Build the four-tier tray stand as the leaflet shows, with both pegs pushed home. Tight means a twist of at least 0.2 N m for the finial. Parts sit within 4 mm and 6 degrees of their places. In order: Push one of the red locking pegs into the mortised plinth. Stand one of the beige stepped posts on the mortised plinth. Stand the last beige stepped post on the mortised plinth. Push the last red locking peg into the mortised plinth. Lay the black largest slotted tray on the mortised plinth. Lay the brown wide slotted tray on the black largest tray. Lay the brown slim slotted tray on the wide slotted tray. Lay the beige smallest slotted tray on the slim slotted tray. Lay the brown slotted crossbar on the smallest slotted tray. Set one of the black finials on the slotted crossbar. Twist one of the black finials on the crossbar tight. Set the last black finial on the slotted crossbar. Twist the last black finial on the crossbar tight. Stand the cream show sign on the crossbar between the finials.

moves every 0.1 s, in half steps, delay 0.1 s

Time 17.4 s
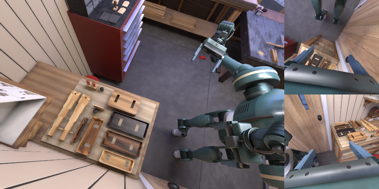C564 R593625353457551426410487542110e654659410 L587618258499600501496500400110e634555199

hold
R500494500 L500494500
R500480500e500480500 L500480500e500482500
R500464500e500464500 L500464500e500464500
R500454500e500454500 L500454500e500456500
R500454500e499454502 L500452500e500458500
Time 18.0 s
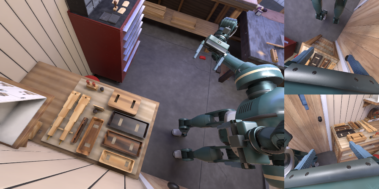C564 R593619353457551426410487542110e654655410 L587613258499600501496500400110e634551199

R500456500e500456500 L500456500e500458500
R500468500e503468495 L500468500e498458501
R500486500 L500486500e498474501
R500498500
hold
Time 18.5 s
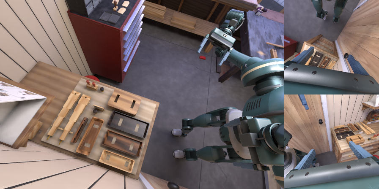C564 R593611353457551426410487542110e655645410 L587605258499600501496501400110e634541199

hold
hold
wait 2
B500498502
B501495504
B501493506
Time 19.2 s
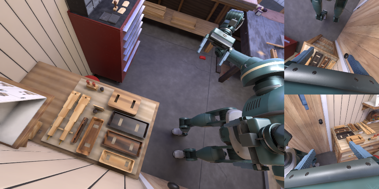C564 R592611353457551425410487542110e654646410 L587605258499600501496501400110e634541200

B502492507
B502491509
B502489511
B502487512
B503485513
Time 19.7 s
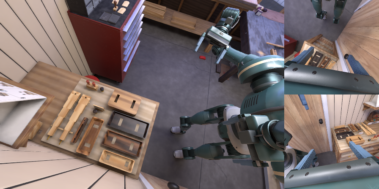C564 R589611356460551424409487539110e650645414 L587605261499600501500501400110e636541203

B504483515
B504482517
B504481519
B504479520
B505477521
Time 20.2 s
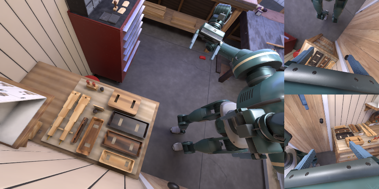C564 R583611360465551422407487533110e640645422 L587605265499600500506501400110e639541210

B505476522
B505474524
B505473525
B506472526
B507471527
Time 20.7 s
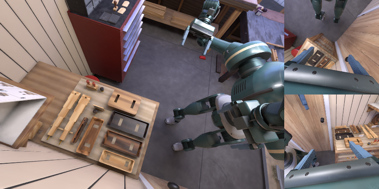C564 R574611366472551419404487525110e626645432 L586604272499600500515500401110e643541221

B507469529
B507468530
B507467530
B507466531
B507465532
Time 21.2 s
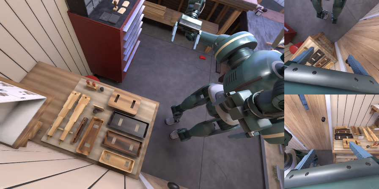C564 R561611372481551416402487514110e606645443 L584604280499600500526501403110e646541236

B508465533
B508464534
B508463535
B508461536
B508461536
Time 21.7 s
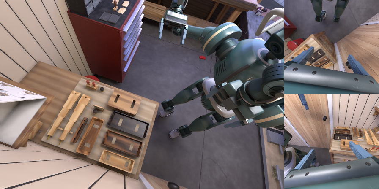C564 R545611377493551414401487500110e577645455 L581604289499600500539501408110e648541256

B509461536
B509460537
B509460537
B509460538
B509460538
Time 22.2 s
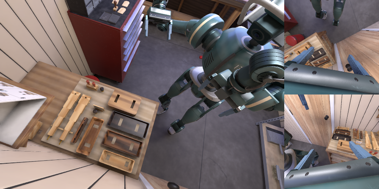C564 R530611380504551414402487487110e554645461 L577604298499600500551501414110e648541271

B509460538
B509459538
B509459537
B509459538
B509460538
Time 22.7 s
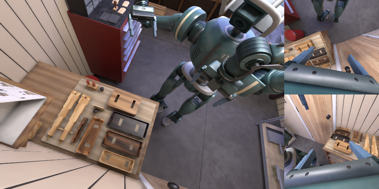C564 R513611381516551416405487473110e525645464 L571604306499600500562501422110e645541290

B509460537
B509461536
B508461536
B508461537
B508462536
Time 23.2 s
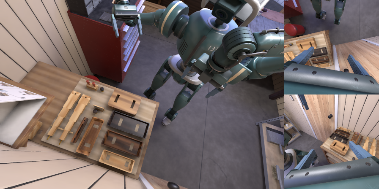C564 R496611379528551419409487460110e496645463 L564605313499600500573501431110e639541308

B509462535
B508463534
B508464533
B507465533
B507466532
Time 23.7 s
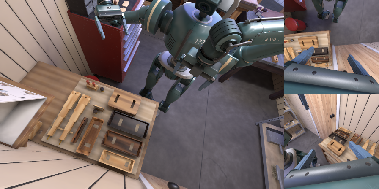C564 R480611376538551423415487449110e469645459 L556604319499600500581500442110e632541324

B507467531
B507468530
B507469529
B507470527
B506472526
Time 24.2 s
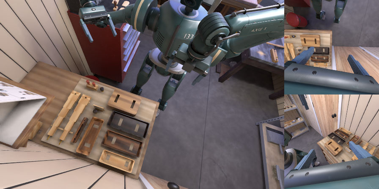C564 R467611371547551428422487439110e447645452 L549604323499600500587500451110e624541337

B505473525
B505474524
B505475523
B505477522
B505479520
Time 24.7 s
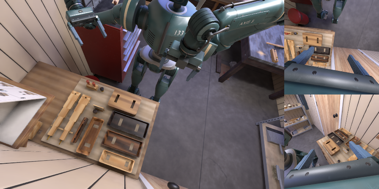C564 R457611366553551433428487432110e429645445 L543604326499600500591500460110e616541347

B504480518
B503482517
B503484515
B503485514
B503486512
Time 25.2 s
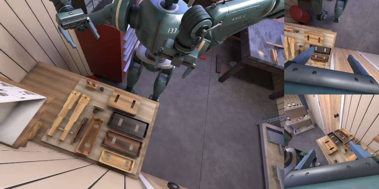C564 R450611362558551437433487427110e415645438 L539604328499600499594500466110e609541354

B503488511
B502490509
B501492508
B501494506
B501496504
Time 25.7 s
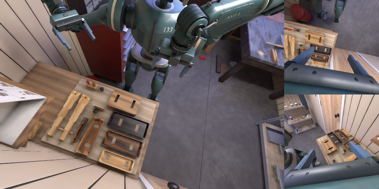C564 R447611359560551439435487425110e409645435 L536604329499600499595500469110e606541357

B501497502
hold
hold
hold
hold
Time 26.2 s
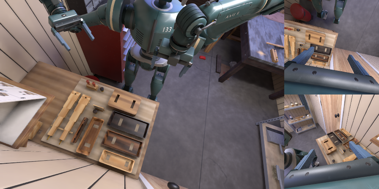C564 R446611359560551439435487425110e408645434 L536604329499600499595500470110e605541358

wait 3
L499502496498500501500
L498504492496502501500
L494506487494502502500
L491506482491502505500e501504489
L489508476489504505500e502508487
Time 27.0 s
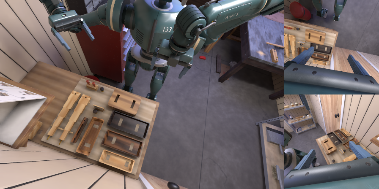C564 R446611359560551439435487425110e408645434 L535605327498600497595500469110e605541357

L485510471485506506500e502508485
L482510468483508507500e502508485
L477508463482508509500e501508483
L474508460478510511500e503510482
L469506459477512513500e503512480
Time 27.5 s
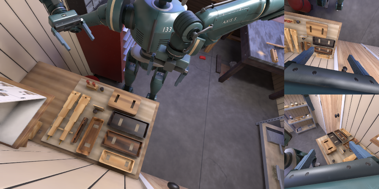C564 R446611359560551439435487425110e408645434 L530608318490598482593502462110e605544352

L465506458475514515500e504514478
L459502458473518516500e503516476
L453498459472520518500e503516474
L448494463473522520500e505518474
L442490467471524523500e505520474
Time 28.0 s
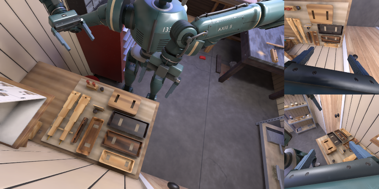C564 R446611359560551439435487425110e408645434 L520608308474589463586504449110e606547347

L438486474472528525500e505522474
L435480483470532525500e506524471
L433474492470534527500e506526471
L432470503470538527500e506528471
L431464514468542528500e506530469
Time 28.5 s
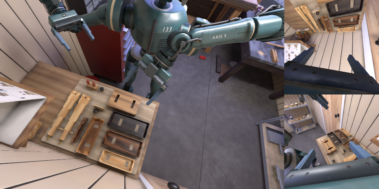C564 R446611359560551439435487425110e408645434 L501603302440565453565505424110e607555338

L433462528467544528500e506532469
L438458539467546528500e506534469
L445458547466548526500e506534471
L454458557464550525500e504536472
L463462567464552525500e506540471
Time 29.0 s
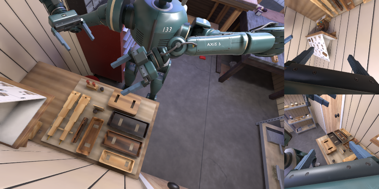C564 R446611359560551439435487425110e408645434 L486593310413537468532492405110e608562331

L474466574463552523500e506542471
L484472582461552522500e504542472
L495480585458552520500
L507490581457550519500
L516500577455550517500e506546477
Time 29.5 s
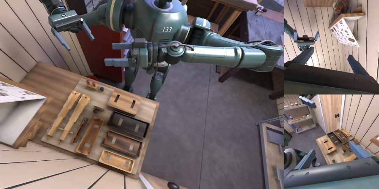C564 R446611359560551439435487425110e408645434 L480585331401512505490459409110e609572324

L522510571453546516500e505546480
L527520563448542513500e505548480
L530530552447538511500e503546482
L533542541446536509500e506544486
L534550530446532507500e505546488
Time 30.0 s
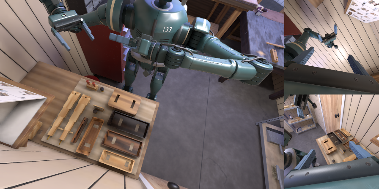C564 R446611359560551439435487425110e408646434 L487590350411512543466419452110e612587318

L532558518445528503500e505548488
L530564504444524502500e505544490
L528568490444520500500e508540493
L527572480445516497500e509540495
L526572467446512495500e507544496
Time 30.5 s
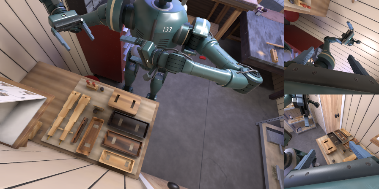C564 R446611359560551439435487425110e408646434 L496606351421536550463408507110e613599316

L524570453446508493500e510542497
L523568443446502493500e511536501
L523562435449498490500e509532502
L523556429451496489500e509534502
Re499500498 L523550422453492489500e509534504
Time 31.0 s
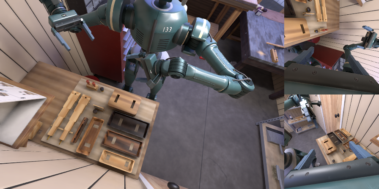C564 R446611359560551439435487425110e408645434 L502624337427562529457425551110e616609316

Re499502498 L525546420455490488500e509532504
L529538419459488487500e510528505
L531532420461486486500e508526506
L532526422463484486500e506526505
L533520426467482487500e506526505
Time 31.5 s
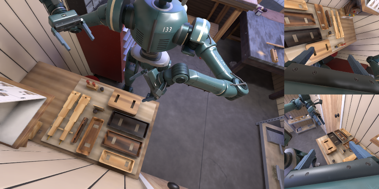C564 R446611359560551439435487425110e408646433 L509635317433574497445453569110e618616317

L537514427469480488500e506524507
L537510433472482489500e509520508
L537508439474482489500e506518507
L536504444476482490500e506518507
L534502451480484489500e506516505
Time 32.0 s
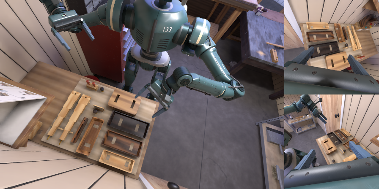C564 R446611359560551439435487425110e408646433 L519638298445576465429479567110e620622319

L533500457483486490500e506512505
L531500464483486492500e504512505
L527498469486486494500e503508503
L524498474490488495500e503508503
L519498480493492496500e503508503
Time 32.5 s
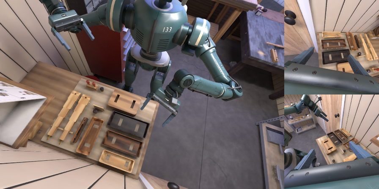C564 R446611359560551439435487425110e408646433 L528638286458572445418496558110e622626320

L515498485493494498500
L508500491496496499500
L503500497498498499500
hold
hold
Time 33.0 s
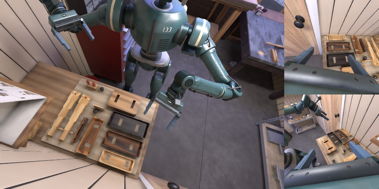C564 R446611359560551439435487425110e408646433 L531638283462571440416500554110e622626321

hold
L485506513500504500460
L468514526501510502460
L449524540501516502460
L436528552499522502460
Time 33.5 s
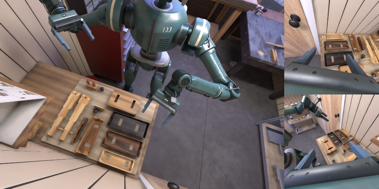C564 R446611359560551439435487425110e408646433 L527640287459570442419500558092e620627320

L425534563499526502460
L420536569499528502460
L416536570499528502462
L418538570499528502500
L418538570499528504500
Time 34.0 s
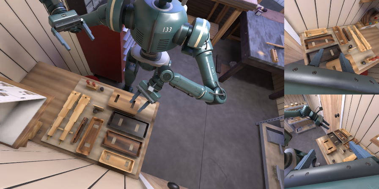C564 R446611359560551439435487425110e408646433 L505649304444569453435499576047e608635317

L417538572499530504500
L419536571497530503500e440524501
L419538571497530503500e440522503
L419538571499530504500e440524507
L419538571499530504500
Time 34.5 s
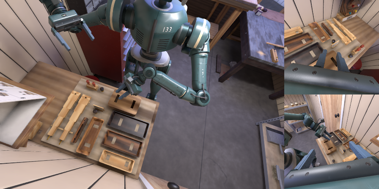C564 R446611359560551439435487425110e408646433 L480661326430566471461499592032e587645318

L421536571499530504500
L421538573499532502500
L424536568499530502500
L428534567499530504500
L438530558499526504500e448504515
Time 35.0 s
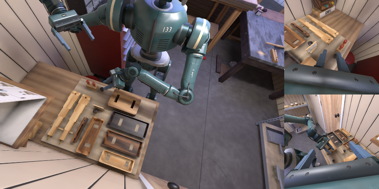C564 R446611359560551439435487425110e408646433 L461670343424564489486500599032e573649321

L449524546499520502500
L465516531499514502500
L478510519501508502500
L490506509500504500500
hold
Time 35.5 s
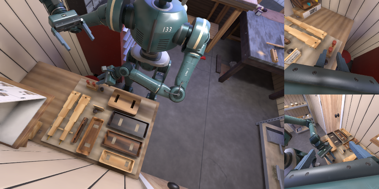C564 R446611359560551439435487425110e408646433 L450675353422562500501501600032e562650325

hold
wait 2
L495502497
L489508497
L482514497
L478516496
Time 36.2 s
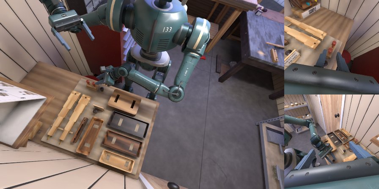C564 R446611359560551439435487425110e408646433 L448676352422562500501501600032e562650325

L476520497501498502500
L476524497
L480524497
L484522501
L488518501
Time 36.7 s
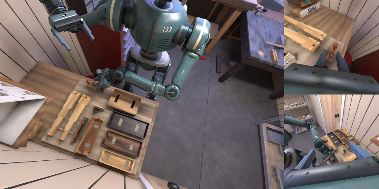C564 R446611359560551439435487425110e408646433 L442682351421562500500500600032e558652328

L492512500
L496506499
hold
hold
L500500500500500500468
hold
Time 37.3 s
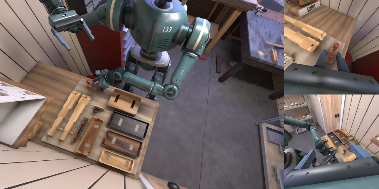C564 R446611359560551439435487425110e408646433 L441684351421562500500500600032e556653330

hold
hold
hold
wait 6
L500492500
L500482500
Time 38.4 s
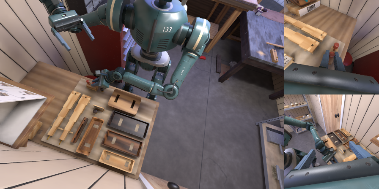C564 R446611359560551439435487425110e408646433 L441684351421562500500500600016e556653330

L500470500
L500464500
L500460500e494476487
L500460500
L500468500
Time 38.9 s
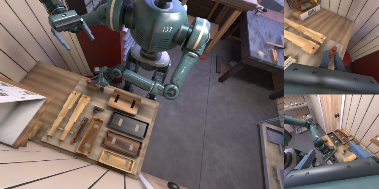C564 R446611359560551439435487425110e408646433 L441676351421562500500500600016e555650327

L500478500
hold
hold
L500500500
hold
R501502498500500500460 L502498499
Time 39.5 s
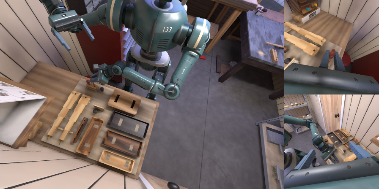C564 R446611359560551439435487425110e408646433 L441671351421562500500500600016e554647326

R504510484501504502460 L517496501501502502500
R506522469502510506460 L537494504504502505500
R508534448502516508460 L559492508505504509500
R506544434503522510460 L575490507504506513500
R500552421503526512461 L588492508504508515500
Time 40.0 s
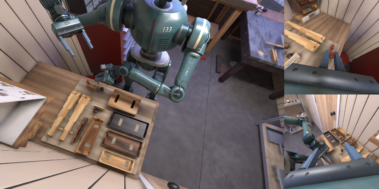C564 R447617350553554435430485431076e407644434 L451670352418557503502499600016e562649324

R494558414501528512500 L596496508506508515500e612516491
R488560416501528510500 L597498503504508515500e617508495
R485560419500528508500 L596502501504508515500e620504505
R486562423502528506500 L596506499504506513500e620494513
R492568423503528503500 L599508496504506513500e625484520
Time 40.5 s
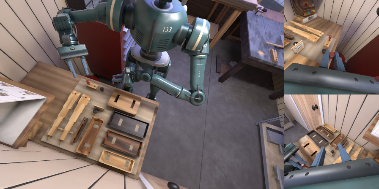C564 R445633329530560426416479449042e403635432 L477669353411545510510496599016e593653323

R506572427502526501500 L598510494503508516500e623468523
R518578432504528499500 L600512492501508516500e619458530
R520578438505530496500 L597510491500508515500e608442529
R516580439507530494500 L597510491500508515500e593418519
R504578443506530492500 L592508488499506513500e568396503
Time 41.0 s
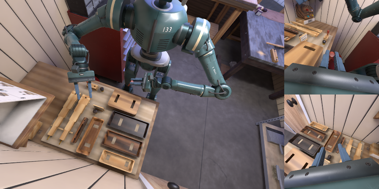C564 R448653311512563423406482471042e409648414 L504672352407532517517497599016e626644330

R492578442508532491500 L589506485499504513500
R476574445508532491500 L576504488499504511500
R461572445507532490500 L566504489498504509500
R445568447509530489500 L548504492500504506500
R434562450509528489500 L530504496499504502500
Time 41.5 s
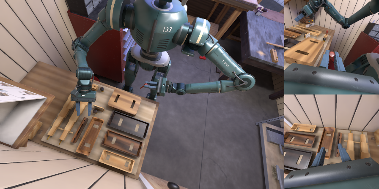C564 R441675293494569428400493501042e421661400 L526673349404521520521500598016e641620334

R428554454508526491500 L514504498
R428546458508526491500 L504502499500502500500
R435538463507522494500
R441534467507520494500
R449528475505516494500
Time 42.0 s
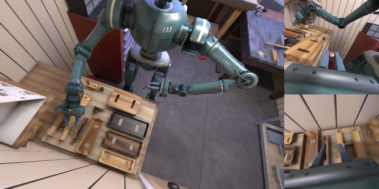C564 R424687283485574435402498521042e425661393 L527673349405521522522500597016e641618334

R461520480503512495500
R471516486503508497500
R478510490502506499500
R488506495502504499500
hold
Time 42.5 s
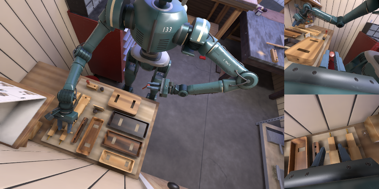C564 R416692279481577439404500530042e427659386 L527673348405521522522500597016e641618334

hold
R500500500
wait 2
R499504496
R498510492
R499514488498500501500
R498518486
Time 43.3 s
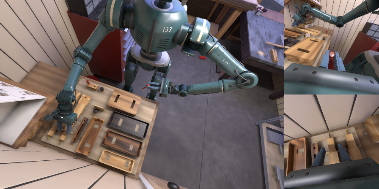C564 R415693277481577439405500530042e428659385 L527673349405521522522500597016e641618334

R498522486
R496522487
R494520485
R496520487
R497516490500498500500
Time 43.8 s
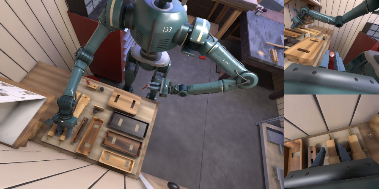C564 R414699273481576438405501530042e430659382 L527673349405521522522500597016e641618334

R498512494
hold
hold
R500500500498500501460
R500500500500500500460
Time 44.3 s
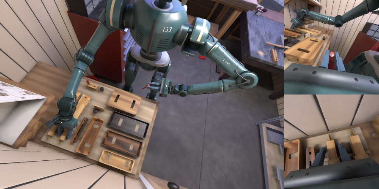C564 R414701272482576438404501529042e431659380 L527673349405521522522500597016e641618334

R499500498500500500461
R499500498
hold
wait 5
R500492500
R502482499
